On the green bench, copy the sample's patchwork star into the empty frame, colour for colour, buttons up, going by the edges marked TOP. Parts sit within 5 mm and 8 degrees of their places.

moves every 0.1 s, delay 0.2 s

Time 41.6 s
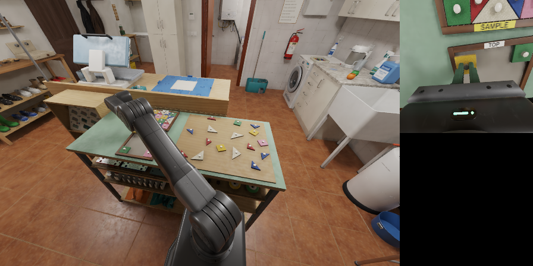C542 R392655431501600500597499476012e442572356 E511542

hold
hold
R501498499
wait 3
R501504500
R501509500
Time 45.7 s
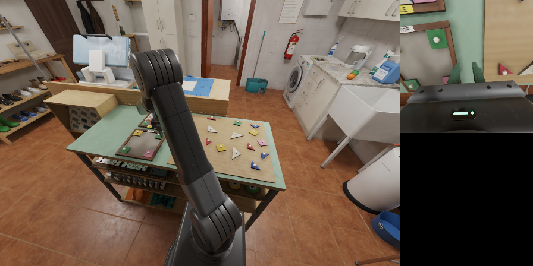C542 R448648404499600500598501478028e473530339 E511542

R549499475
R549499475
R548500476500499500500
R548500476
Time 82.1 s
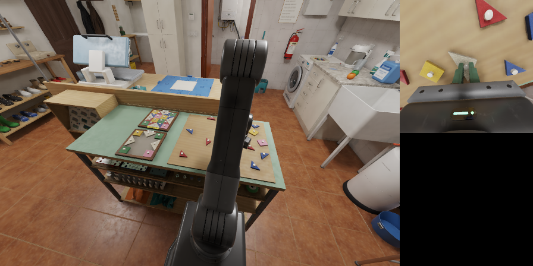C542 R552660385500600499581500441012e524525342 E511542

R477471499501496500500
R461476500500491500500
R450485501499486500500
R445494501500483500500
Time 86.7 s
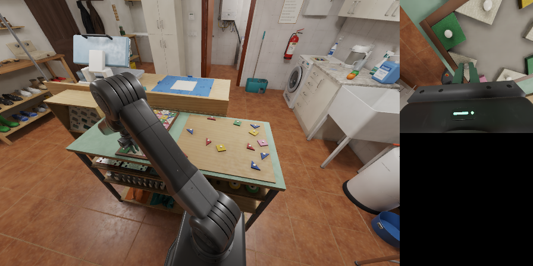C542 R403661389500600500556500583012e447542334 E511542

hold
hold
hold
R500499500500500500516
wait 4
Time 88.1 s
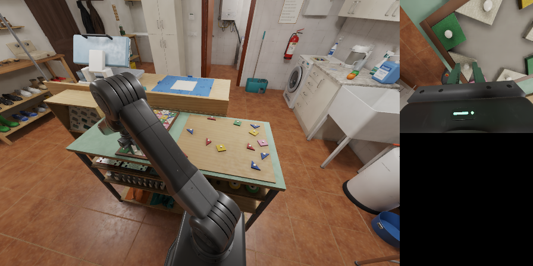C542 R403662389500600500556500583028e447543334 E511542

hold
hold
R501498500
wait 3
R502488499
R505477498500501500500
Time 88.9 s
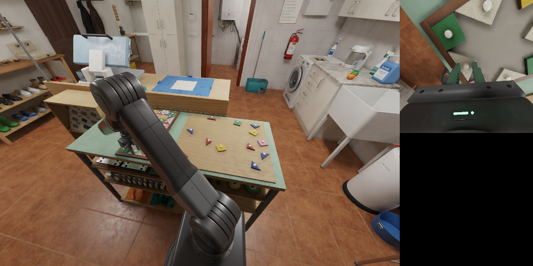C542 R403661389500600500556500583028e448542334 E511542

R519471497500506500500
R533472497500510500500
R544481496500513500500
R550492496500514500500
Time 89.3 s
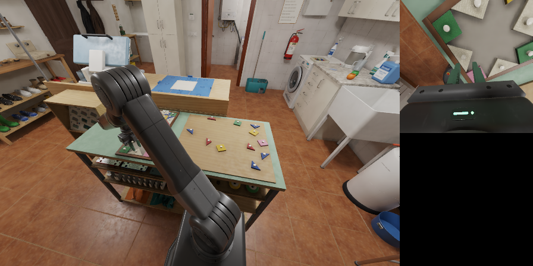C542 R411650388500600500562500578028e456534330 E511542

R553498496500515500500
R553499495500515500500
R553499495500515500500
R553499495500514500500
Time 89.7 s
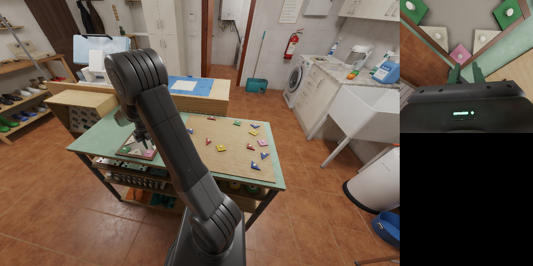C542 R430648387500600500577500564028e465528328 E511542

R553500495500514500500
R552500496500515499500
R552501496500514499500
R549504495500512500500
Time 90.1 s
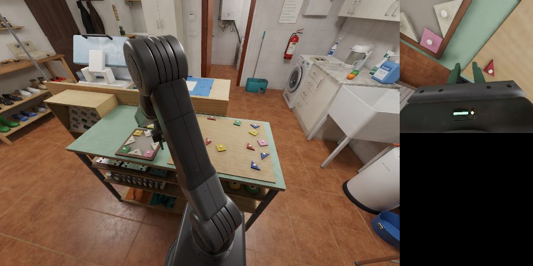C542 R453649385499600500589501546028e476522327 E511542

R537510496500508500500
R523514498
R511510499
hold
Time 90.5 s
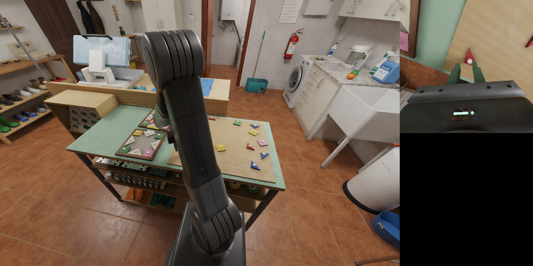C542 R471652383499600500595501532028e485520327 E511542

hold
hold
R500503499
R500507499
R500511499
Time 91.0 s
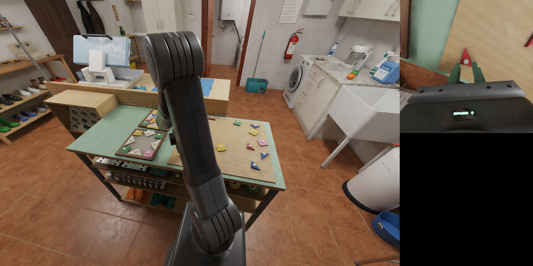C542 R473653383500600500595500532028e485520329 E511542

R500512499
R500511499
R500508499
R501504499
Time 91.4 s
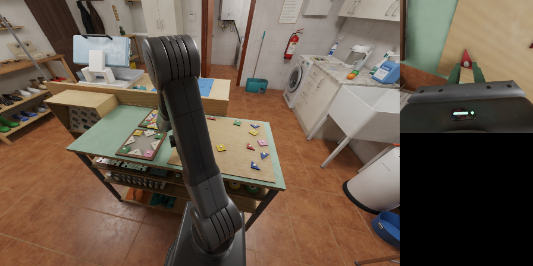C542 R473658383500600500595500532028e483523333 E511542

hold
hold
hold
R501500499500500500472
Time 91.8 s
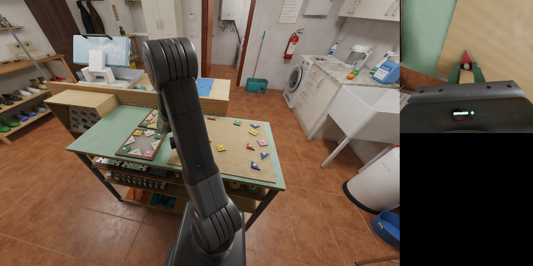C542 R473660383500600500595500532028e482524334 E511542

hold
hold
R500499500
hold
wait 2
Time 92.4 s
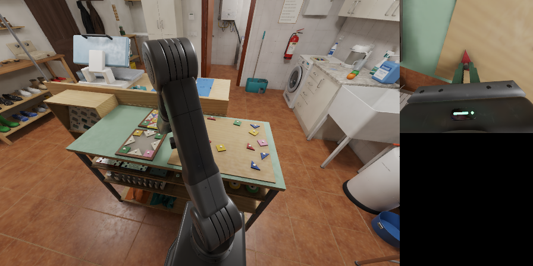C542 R473660383500600500595500532012e482524334 E511542

hold
R500488499
R497477500
R485473503500501500500
R471475507500502500500
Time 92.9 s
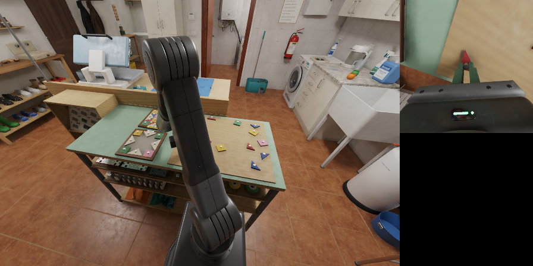C542 R472657383500600500595500532012e483523332 E511542

R461484510500503500500
R456493511
R454498512500502500500
R454499512500503501500
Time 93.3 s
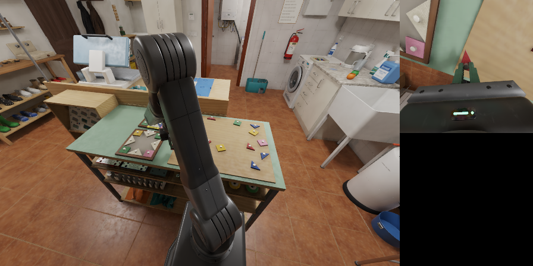C542 R458648387500600500596500529012e481521328 E511542

R454499511500503501500
R454500511500502501500
R455503511500502500500
R459507511500502500500
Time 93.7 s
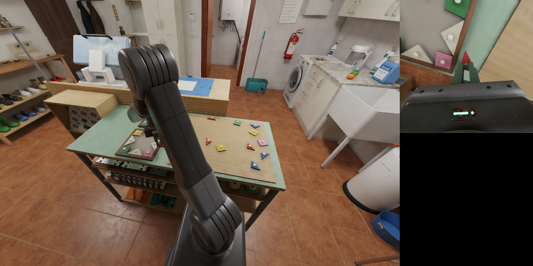C542 R438648392500600500597500525012e471526331 E511542

R471513508
R485517504
R495511501
hold
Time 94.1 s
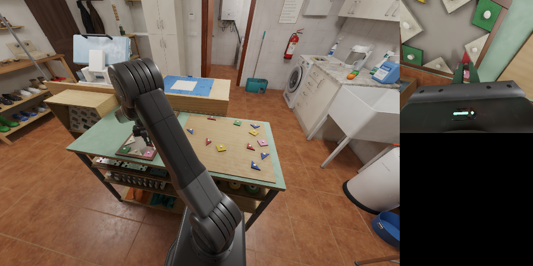C542 R422653397501600500597499523012e461534335 E511542

hold
hold
R501504499
R500508498
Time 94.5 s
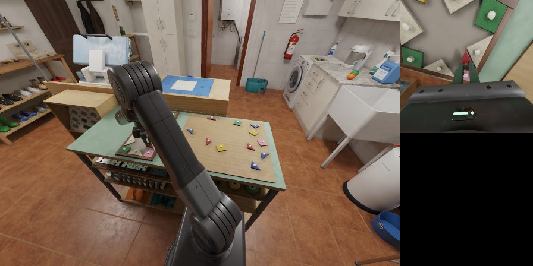C542 R422655397500600500597500523012e459536337 E511542

R500511498
R501511499
R503508498
R504504497
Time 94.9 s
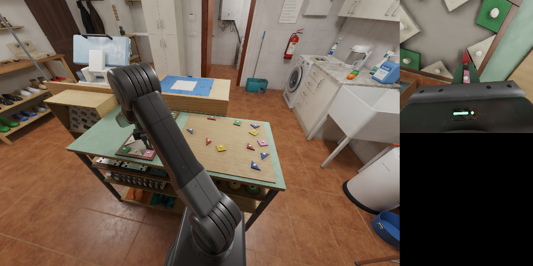C542 R421659396500600500597500523012e457538338 E511542

R503502497
R502502499
R501502499
hold
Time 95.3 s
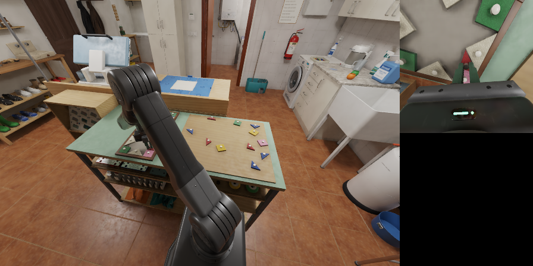C542 R422661396500600500597500523012e457538338 E511542

hold
hold
R501499499500500500516
hold
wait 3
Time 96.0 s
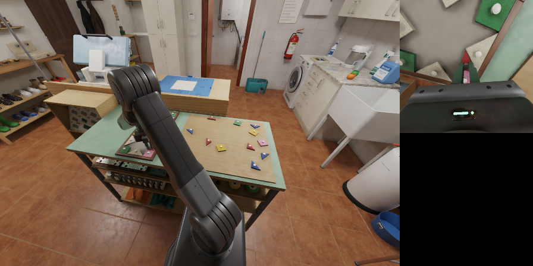C542 R422661396500600500597500523018e457539338 E511542

hold
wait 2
R502487500
R505474502
R517468510
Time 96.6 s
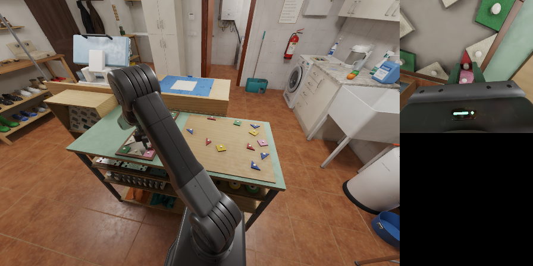C542 R422661396500600500597500523028e457539338 E511542

R530472518
R539483525
R544493528
R546498529
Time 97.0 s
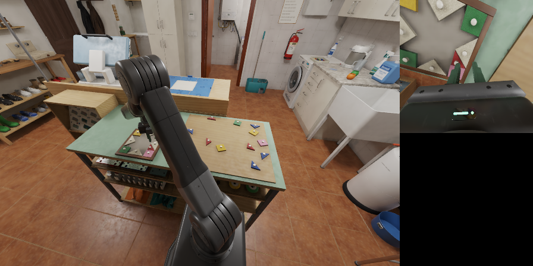C542 R431649402500600500597500523028e464533337 E511542

R546499529
R545500529
R545500529
R545499529
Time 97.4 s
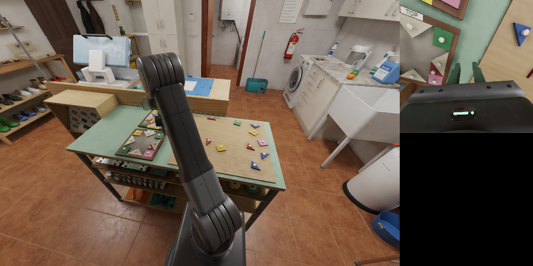C542 R451648415500600500597500523028e473533344 E511542

R546499529
R545501529
R543503527
R532509519
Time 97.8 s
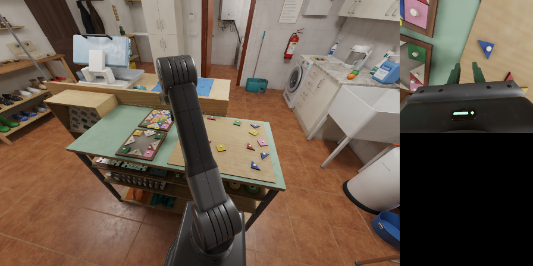C542 R471648428500600500597500523028e482536352 E511542

R520514512
R509510505
hold
R501499499
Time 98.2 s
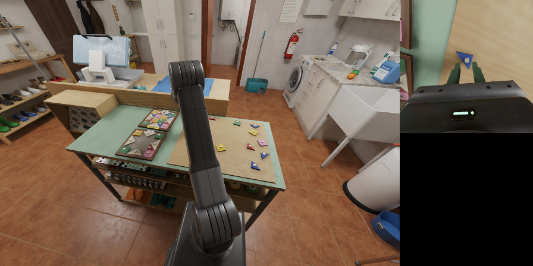C542 R483653436500600499597500523028e488541359 E511542

hold
R501500499
R500503499
R500507499
R500511499
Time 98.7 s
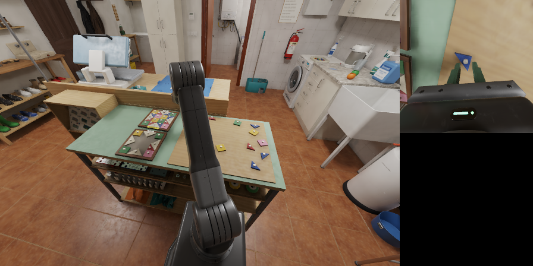C542 R483653436500600500597500523028e488542360 E511542

R500512499
R500511499
R500509499
hold
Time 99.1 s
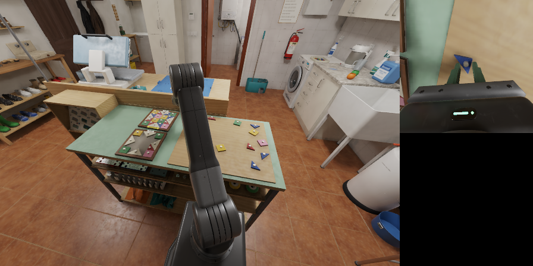C542 R483659436500600500597500523028e487544362 E511542

R501500499
hold
R501499499
R501499499500500501472
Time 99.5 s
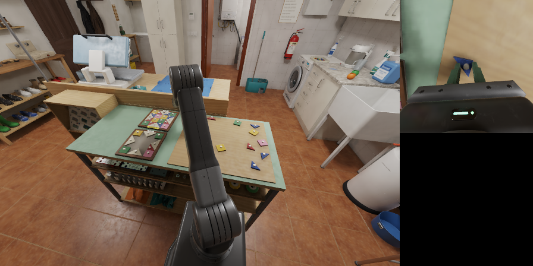C542 R483661436500600500597500523028e487545363 E511542

hold
hold
hold
hold
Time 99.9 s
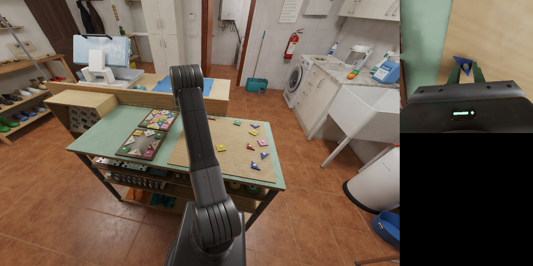C542 R483661436499600500597501523026e487545363 E511542

hold
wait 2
R499488499
R496476498
R482471495501501500500
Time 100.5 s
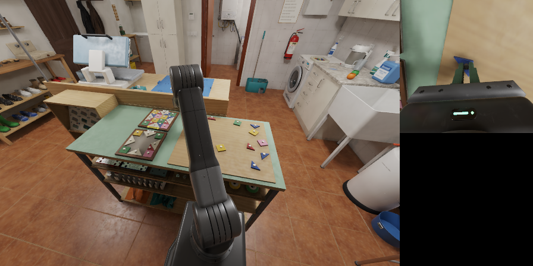C542 R483660436499600500597501523012e487545363 E511542

R467474493500502500500
R456483491500502499500
R451493491500502500500
R450498490500502500500
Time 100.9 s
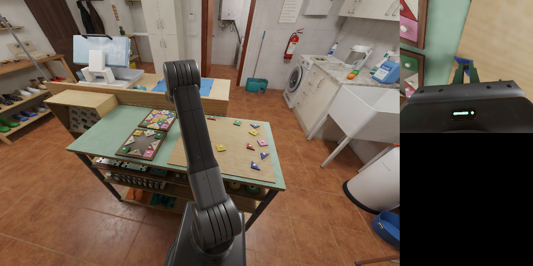C542 R472649435500600500598500521012e484540358 E511542

R450499490500502501500
R450499490500502501500
R450499490500502500500
R450499490500502500500
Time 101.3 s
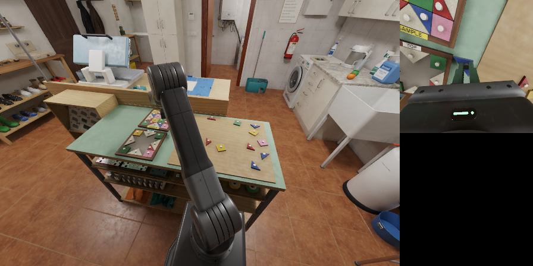C542 R447648430500600500598500518011e471542354 E511542

R450499490500502501500
R450500490500502501500
R450499490500502500500
R450499489500502500500
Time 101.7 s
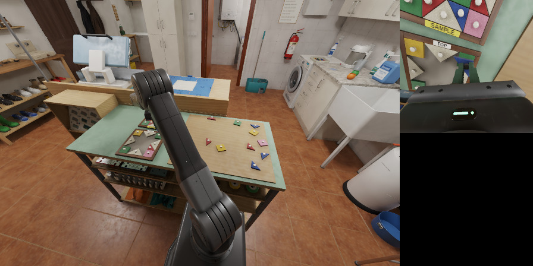C542 R425648426500600500599500515011e460547352 E511542

R450499490500502501500
R451503490500502501500
R455507491500502500500
R468513493
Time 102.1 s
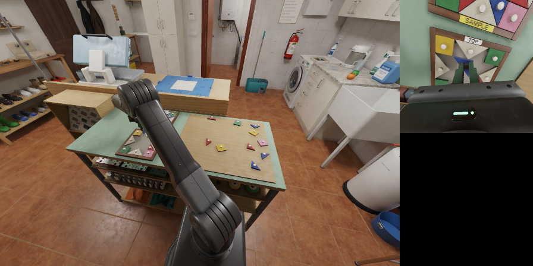C542 R403649422500600500599500512011e449555350 E511542

R483517496
R494512498501500501500
hold
hold
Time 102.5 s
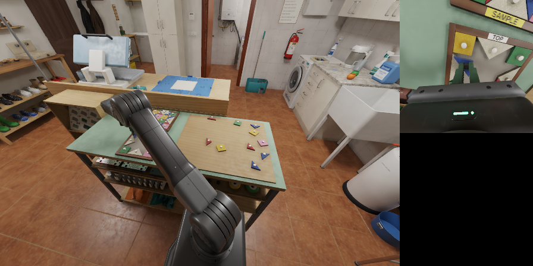C542 R393655421501600500599499511011e443562350 E511542

hold
R500503499
R500507498
R500510498
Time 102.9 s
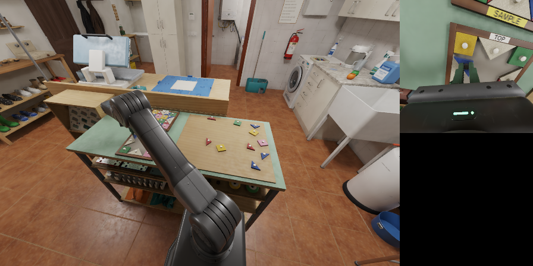C542 R393655421500600500599500511011e443562350 E511542

R501510499
R500508500
R499505501
R499503501
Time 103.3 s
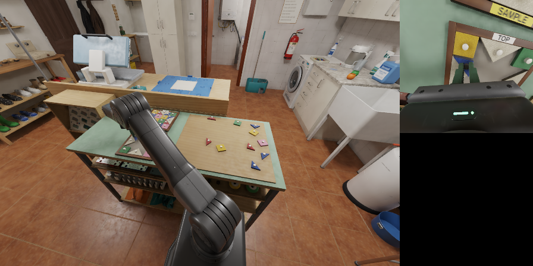C542 R393660421500600500599500511011e442564351 E511542

R500502500
R501500499
hold
hold
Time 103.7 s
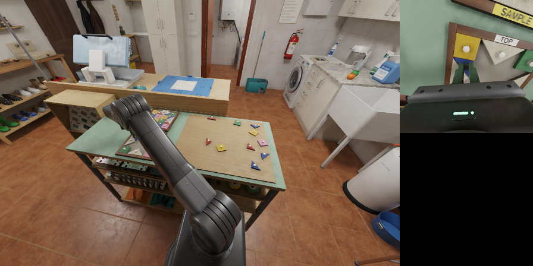C542 R392662421500600500599500511011e441566351 E511542

R501499499500500500516
hold
hold
hold
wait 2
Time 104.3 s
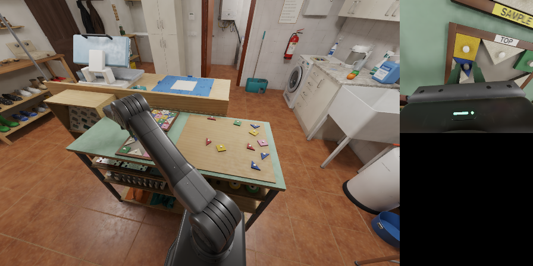C542 R392662421500600500599500511027e441566351 E511542

R502487498
R506474498
R520468497500499500500
R535471496500498500500
R546481495500497500500
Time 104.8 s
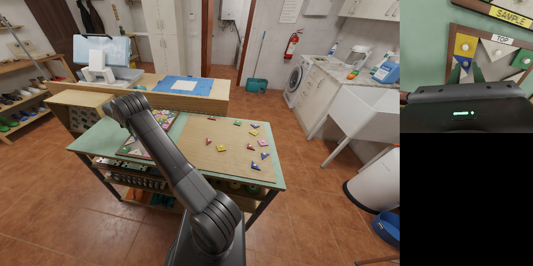C542 R393656421500600501599500511027e443562350 E511542

R552492494500496500500
R554498494500496500500
R555499494500496500500
R555499494499496499500
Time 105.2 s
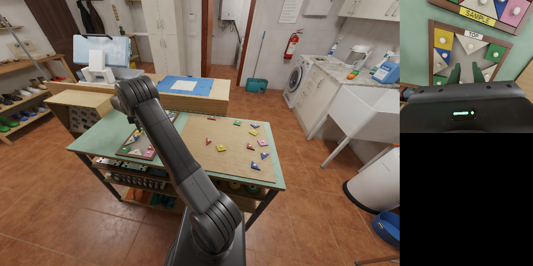C542 R412648419500600500599500515027e454548347 E511542

R555498494500496499500
R554499494500496500500
R554499494500495500500
R554499494500496499500
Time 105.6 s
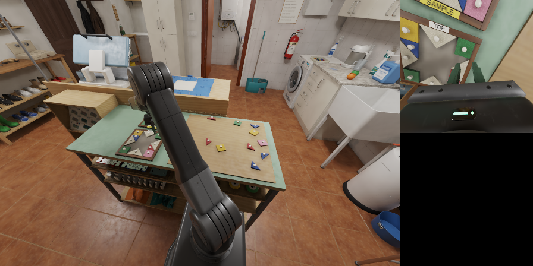C542 R438648417500600500598500522027e469536345 E511542

R555499494500496499500
R555499494500496500500
R555499494500496500500
R554499494500496499500
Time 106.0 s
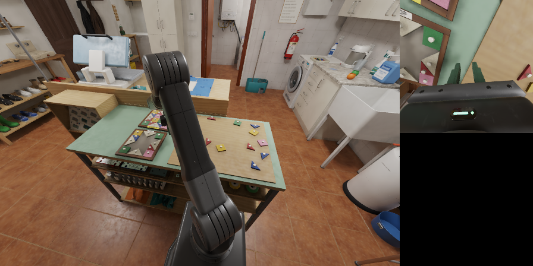C542 R462648414500600500596500529027e481530344 E511542

R554499494500496499500
R554499493500496500500
R555499494500496500500
R554501494500496499500
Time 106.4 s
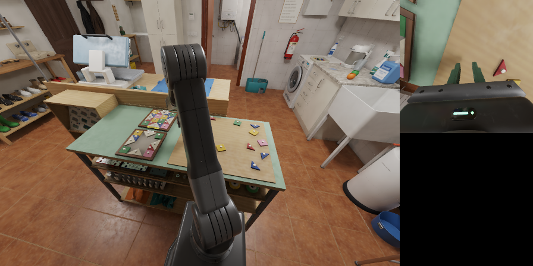C542 R486648412500600500594500535027e492527343 E511542

R551504494500497499500
R538509495
R523513497
R510510498
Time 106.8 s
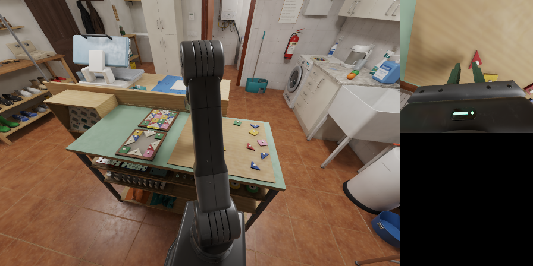C542 R506649410500600500592500539027e500526344 E511542

R503503499
hold
R500499499
R500500499
